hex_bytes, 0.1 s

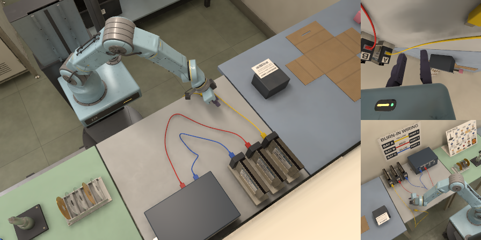R 120 1060 635, 60 77 -22, -11 36 93, 30. Base. Camera 1981, -3 89 45, 100 3 0

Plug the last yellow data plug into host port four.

85E8BC76F7D68128E395C800800800
